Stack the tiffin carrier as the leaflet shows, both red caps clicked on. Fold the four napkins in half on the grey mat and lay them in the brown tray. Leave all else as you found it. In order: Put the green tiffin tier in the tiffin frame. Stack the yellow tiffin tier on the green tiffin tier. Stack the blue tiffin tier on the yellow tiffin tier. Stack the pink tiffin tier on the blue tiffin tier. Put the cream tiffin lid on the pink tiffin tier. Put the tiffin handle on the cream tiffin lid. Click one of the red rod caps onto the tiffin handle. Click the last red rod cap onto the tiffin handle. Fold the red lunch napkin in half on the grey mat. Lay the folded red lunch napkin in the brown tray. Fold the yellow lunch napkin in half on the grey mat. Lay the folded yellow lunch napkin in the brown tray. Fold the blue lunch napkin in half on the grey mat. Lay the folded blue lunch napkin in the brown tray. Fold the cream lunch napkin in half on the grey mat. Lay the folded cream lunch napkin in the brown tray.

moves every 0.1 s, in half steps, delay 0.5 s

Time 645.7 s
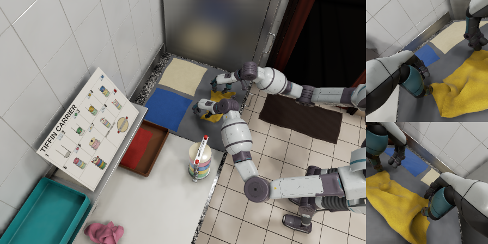C559 R558866529488599505404487525030t521533653i530583655m506584654e692867517 L532870485489599505587512452032t521468653i530416654m506415655e589833358

R494514504499500497500 L506512502498500495500
R497506501 L502506501
R500504500
hold
hold
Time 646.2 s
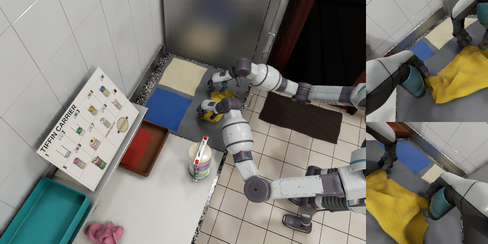C559 R555869531499600500403499525031t521533653i530584655m506584654e685862518 L539872484498600501586502450032t521468653i530416654m506415655e589833358

hold
R501504498 L500506500
R501506498 L502510501
R501508496 L502512501
R503506497 L501508503
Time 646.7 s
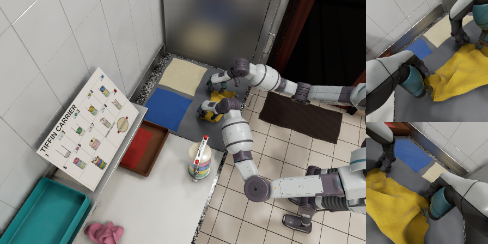C559 R555871532500600500403500525031t521533653i530584655m506584654e685862518 L540873484500600500586500449032t521468653i530416654m506415655e590833359

hold
L502502501
hold
hold
hold
R500502500 L500502500
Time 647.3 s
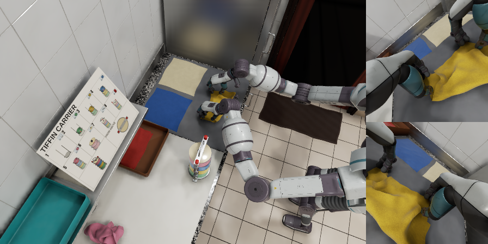C559 R555872531500600500403500525031t521533653i530584655m506584654e685863518 L540875484500600500586500450032t521468653i530416654m506415655e590834359

R500506500 L500506500
R500508500 L500508500
R498508499 L500508500
R498508499 L500508500
R500508500
R500510500
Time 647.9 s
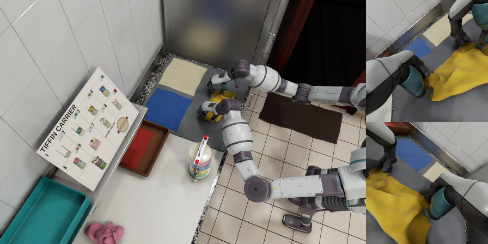C559 R555873531500600500403500525031t521533653i530584655m506584654e685863518 L540875484500600500586500449032t521468653i530416654m506415655e590834359

hold
L497510501
hold
hold
Rt501499500 Lt501501501i500499501
hold
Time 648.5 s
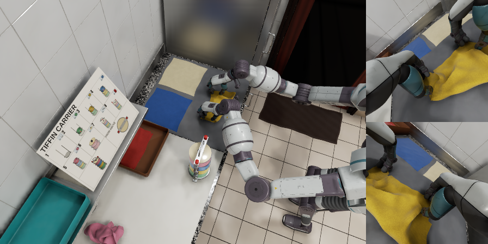C559 R555874531499600500403500525031t521533653i530584655m506584654e686863517 L540876484500600500586500450031t521468653i530416654m506415655e590835359

Rt501502500i500498500m500499500 Lt500499501i500500501m500502500
Rt500505500i500494500m500495500 L500510500t500496500i500503500m500506500
Lt500494500i500505500
Rt500504500i500493499m500495500 L498508499t500493500i500506500m500506500
Rt500504500i500498499m500495500 Li500506500m500506500
Rm500495500 Lt500492499i500506500m500506500
R500512500t500503500m500495500 Lt500490499i500506500m500506500
Rt500503500m500495500 Lt500490499i500506500m500506500
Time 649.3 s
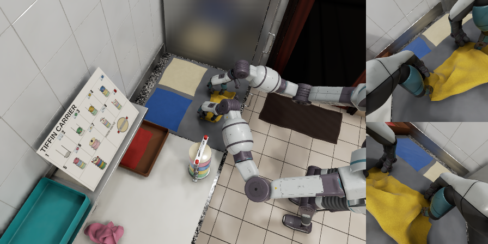C559 R555874531499600500403499525026t521535653i530583655m506581654e686863517 L540876484500600500586500449029t521467654i530417655m506419655e590835359

R497510501t500504500m500495500 Lt500491499i500507500m500506500
Rm500495500 L497510501t500490499i500507500m500506500
Rt500505500m500494500 Lt500490499i500507500m500506500
Rt500506500m500494500 Lt501490499i500508499m500506500
Rt500507499m500494499 Lt501490498i500508498m500506499
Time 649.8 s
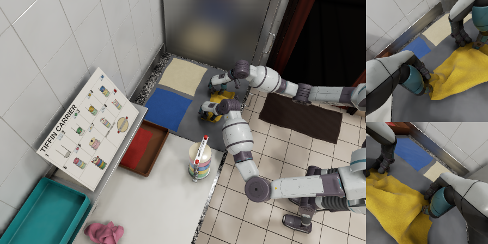C559 R556874531499600500403499525017t521539653i530580654m506574655e686863517 L540876484500600500586500449015t521463654i530427655m506428655e590835359

Rt500508499m500494499 Lt501490498
R497510501t500509499m500495500 Lt501494498m500502499
Lt501486496i499508497m500504498
Rt500509499 Lt502477492i499514494m501506496
R497510503t501510499 Lt503471489i499518492m501508495
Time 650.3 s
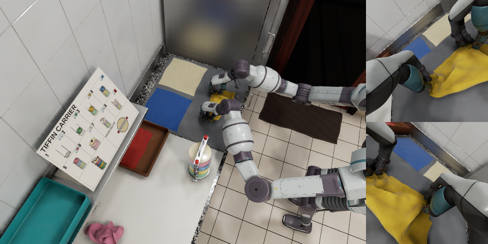C559 R556873531500600500403500525012t521541654i530580654m506566655e685863517 L540876484500600500586500449000t521456655i530436655m506436656e590835359

Rt501510499 Lm501507496
Rt501508498
Rt501516495i500494499m501497498 L497508501i496513494
Rt502524491i500488497m501494497 L497508501
R497508501t503528489i500485496m501492496
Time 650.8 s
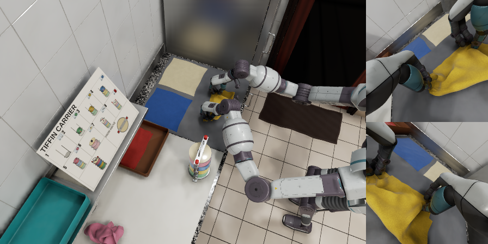C559 R556873531500600500403500525006t521544655i530580654m506560655e686863517 L540876484500600500586500449000t521453654i530437655m506440654e590835359

L497510501i494512495
R497506501
R497508501t501518492
R497510501 L497508501
hold
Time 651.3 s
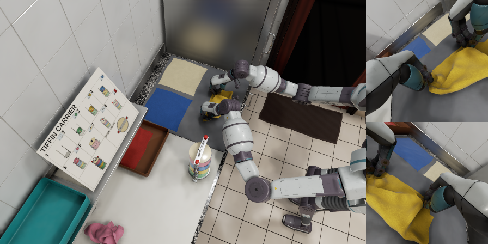C559 R556874531500600500403500525000t523555653i530574653m506559654e686863517 L540876484500600500586500449000t521446652i535443653m506441653e591835359

R499510502
L497510501
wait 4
R497512501
hold
Lt504481492
R499510502
hold
hold
hold
R497512501
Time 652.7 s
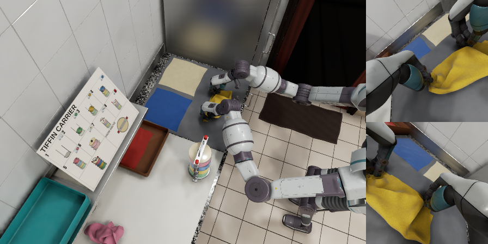C559 R555874531499600500403499525000t523558652i530574653m506555652e686864517 L540876484500600500586500449000t520445652i534442654m506441653e591835359

L496508501
hold
R499510502 L497510501
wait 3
R500502500 L496502501
R500494500 L496492501
R500486500 L497484501
R503480499 L500478500
R504476499 L503478499
R504476499 L501478498
R503478499 L500480500
R501482498 L499482502
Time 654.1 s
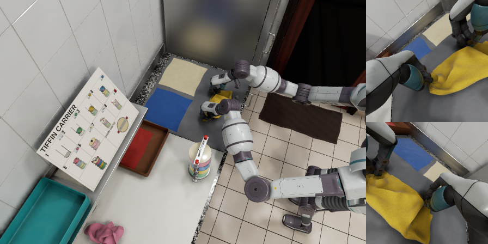C559 R555873531500600500403500525000t523558652i530574654m506555652e686863517 L540875484500600500586500450000t520445652i534442654m506441653e590835359

R501488498 L499488502t502501501i496496501m500496501
Li496496501
Li496497500
Lt501502500i499499499m500497501
Lt501504501i500499500m499497501
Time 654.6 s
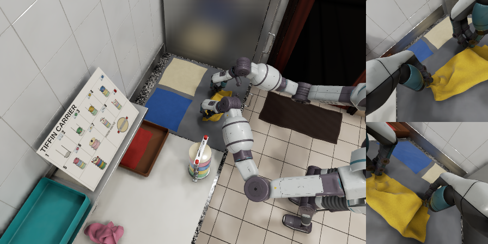C559 R556867530499600500403500525000t523558652i530574654m506555652e685862518 L540870484500600500586500450000t520445652i534442654m506441653e590833359

Lt501504500
Lt501503500m499498501
Li500501499
Lt501502500i500499500m500498500
Lt501510501i500490501m500490501
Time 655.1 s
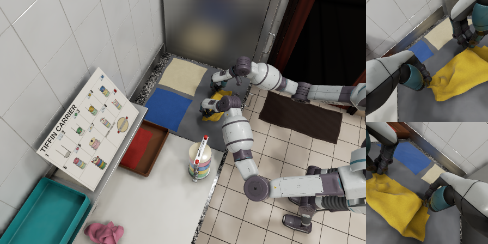C559 R556866530500600500403500525000t523558652i530574654m506555652e684861519 L540869484500600500586500450000t519445652i531436655m506437654e589832359

Lt501519501i501483502m500485500
Lt501520501i500478501m501485500
Li499487499m501487499
Lt501506500m501492500
Lm500496500
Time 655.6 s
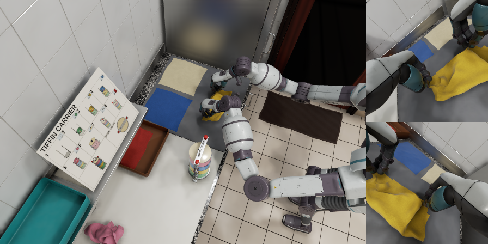C559 R556866530500600500403500525000t523558652i530574654m506555652e684861519 L540869484500600500586500450000t519449652i531435655m505434655e589832359

hold
Lt501500501i500501500
hold
hold
Lt500499500
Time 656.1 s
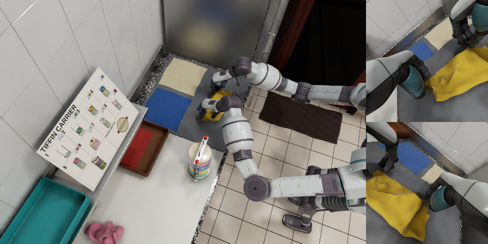C559 R556866530500600500403500525000t523558652i530574654m506555652e684861519 L540869484500600500586500450035t521470653i530414655m506415654e589832359

L503502499
L503508497499498497500
L502512494499496497500
L502514494499494497500
L501514496
L501514498
L501514498
L503516499
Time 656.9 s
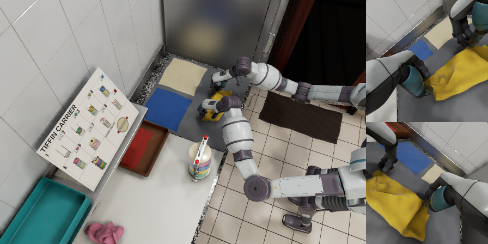C559 R556866530500600500403500525000t523558652i530574654m506555652e684861519 L540870483501600499587499450034t521469654i530415655m506414654e589833359

L503514499e501500498
hold
hold
hold
hold
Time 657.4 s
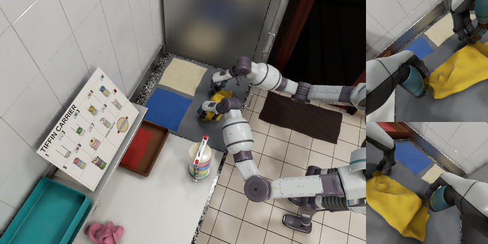C559 R556866530500600500403500525000t523558652i530574654m506555652e684861519 L541873483502600499588498452034t521469653i530415655m505414654e590834359

hold
L500502500
L500504500
L500506500
L500508500
L500508500
L500508500
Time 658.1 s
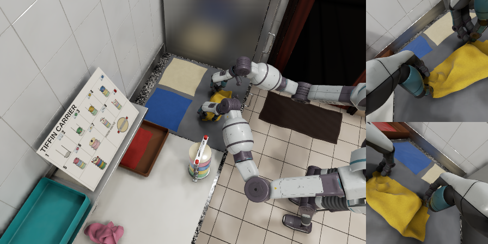C559 R556866530500600500403500525000t523558652i530574654m506555652e684861518 L541875483502600499588498452034t521469653i530415655m505414654e590834359

L500508500
Li499499500
R499502502
L500508500499500497500
Lm501500500
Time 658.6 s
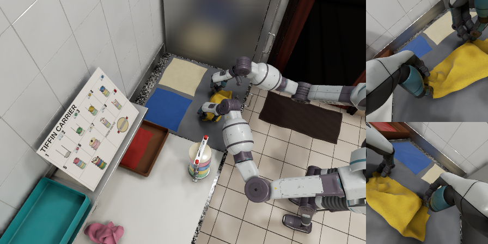C559 R556866530500600500403500525000t523558652i530574654m506555652e684861518 L541876483501600499588498452034t521469653i530415655m505414654e591835359

Li500499500
hold
hold
L500508500500500500500
L500508500499500502500
Lm500500501
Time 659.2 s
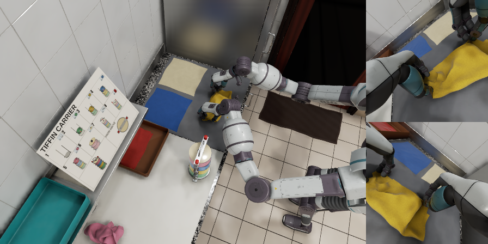C559 R557866530500600500403500525000t523558652i530574654m506555652e685861519 L541876483502600499588498452034t521469653i530415654m506415654e591835359

hold
hold
Li500499500m499500500
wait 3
Lt501496499i500502500m500503500
Lt500494500i500504500m500505500
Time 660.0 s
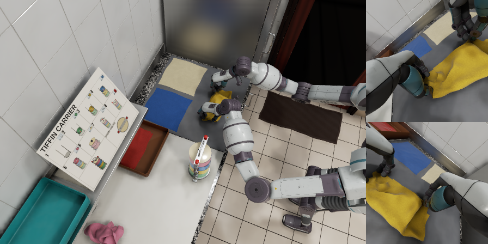C559 R557866530500600500403500525000t523558652i530574654m506555652e685861519 L541876483501600499588499452034t521469653i530415654m506415654e591835359

hold
Li500504500m500505500
Lt500495500i500504500m500499500
Lt500495500i500504500
Lt500495500i500504500
L498508499t500494499i500505500
Lt500493499i500504500
Li500505500
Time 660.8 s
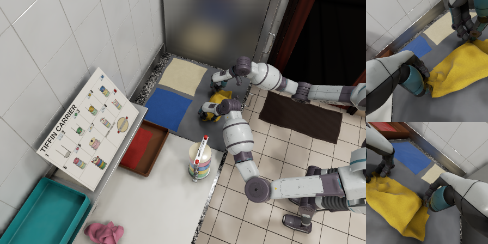C559 R557866530500600500403500525000t523558652i530574654m506555652e685861519 L541876483501600499588499452025t521464653i530419654m505419655e591835359

Li500505500
Lt500495500i500505500
Li500506500
Lt500496500i500507499
Lt500495500i500508499
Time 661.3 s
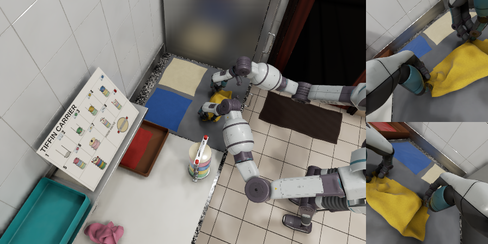C559 R557866530500600500403500525000t523558652i530574654m506555652e685861519 L541876483501600499588499452019t521460654i530425655m505417654e591835359

Lt500495500i500509499
Lt500495500i500509499
Lt500495500i500510498
Lt500494500
L503508499t500494498i500510497m500502500
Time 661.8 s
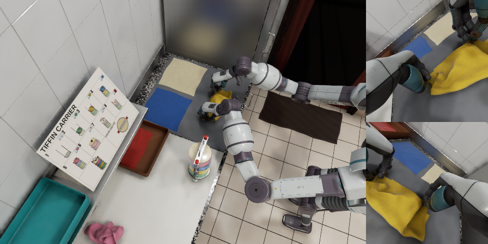C559 R556866530500600500403500525000t523558652i530574654m506555652e685861519 L541876483500600500588500452011t521454653i530429656m505417654e591835359

Lt501485494i499516494m501506498
Lt503477490i498522491m501509497
Lt503475490i498522491
hold
Lt505481492
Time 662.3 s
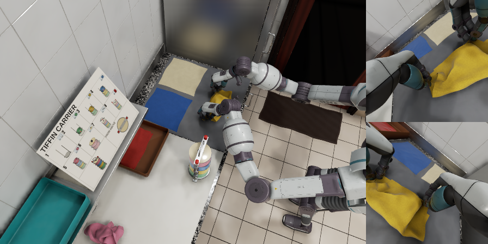C559 R557866530500600500403500525000t523558652i530574654m506555652e685861519 L541876483501600500588499452003t521448654i530432656m505417654e591835359

L502506501i495512495
hold
L500506500t506488495
Li500513495
L497508497
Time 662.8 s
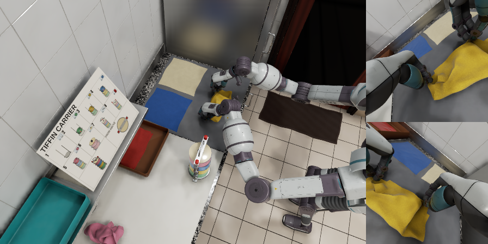C559 R556866530500600500403500525000t523558652i530574654m506555652e684861519 L541876482501600499588499452000t518437650i534443653m506424652e591835358

hold
Li496509496
Li495507496
hold
L499508497i497509496
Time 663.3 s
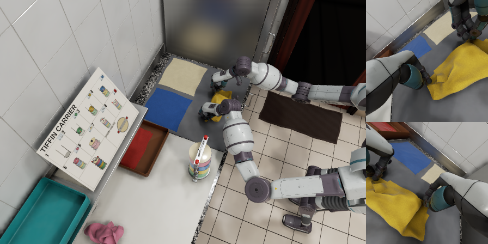C559 R557866530500600500403500525000t523558652i530574654m506555652e685861519 L541877483501600499588499452000t516438649i531444653m506424652e591836359

hold
L497508497i499510495
hold
hold
hold
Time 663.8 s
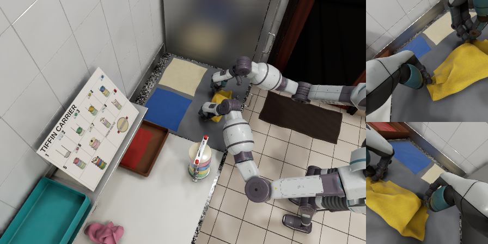C559 R557866531500600500403500525000t523558652i530574654m506555652e685861519 L541877483501600500588499452000t516436649i530445652m506423652e591836359

hold
L498496499
L496492499
L496484501
L497482501
L499478504
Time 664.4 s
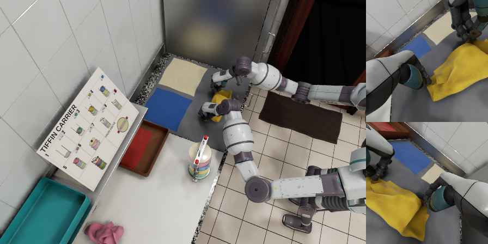C559 R557866530500600500403500525000t523558652i530574654m506555652e685861519 L541877483501600500588499452000t513437649i528445652m506423652e591836359

L497480503
L497480503
L497482501t510488495i501506496
L497488501
Lt509495498i502502499m500501500
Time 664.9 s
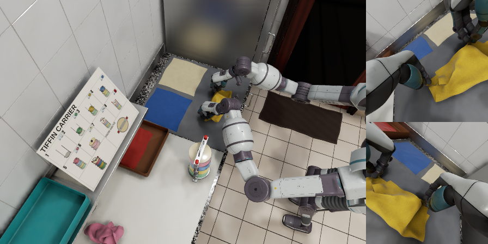C559 R556866530500600500403500525000t523558652i530574654m506555652e684861519 L540874483501600499588499452000t513437649i527445652m506423652e590835359

Lt507502501i502497502m500499501
Lt506509503i503493504m500497502
Lt505509503
Lt504508503i502494503
Lt504507502i502494502
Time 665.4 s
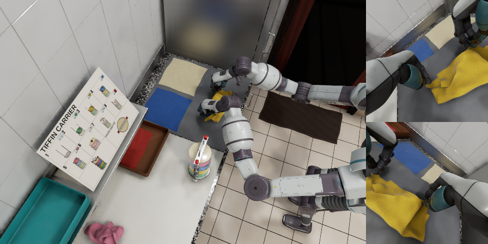C559 R556866530500600500403500525000t523558652i530574654m506555652e684861519 L540869484501600499588499452000t514436648i528445651m506422653e590833360

Lt503508502i502492502
Lt503518503i503484504m500496500
Lt502527503i503474504m500493500
Lt502527502i502472503m500493500
Lt501518500i500480499
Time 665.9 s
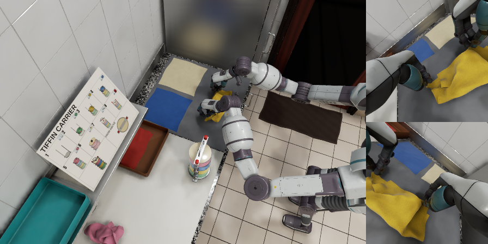C559 R556866530500600500403500525000t523558652i530574654m506555652e685861519 L540870484501600499588499452000t515440649i531442653m506420655e590833360

Lt502508500i499489499
Li498496498
Lt502501501i498499499
hold
Li499500500
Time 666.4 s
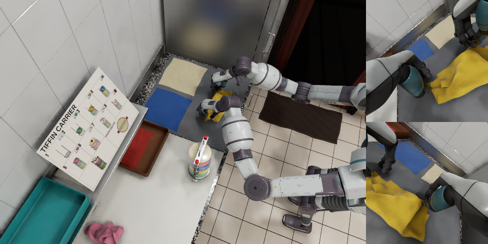C559 R556866530500600500403500525000t523558652i530574654m506555652e685861519 L540870484501600499588499452032t517468652i534418657m506413655e590833360

hold
Lt501499500i499500500
L500500500502500501500i499501499
L497498501503500503500
L495498502504500508500
L492496506505500510500
L491496507506500513500
L487494508507500515500
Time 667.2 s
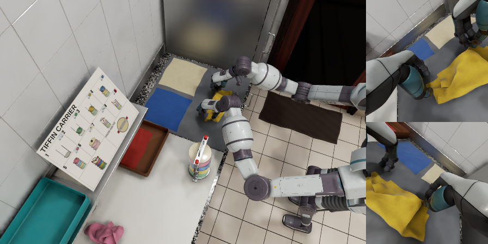C559 R556866530500600500403500525000t523558652i530574654m506555652e685861519 L540870484501600499588499452041t520473653i531411655m506412655e590833360

L487496506507500517500
L487496506507502517500e500502487
L489502507507502515500
L492510506508500513500
L497520503507500511500
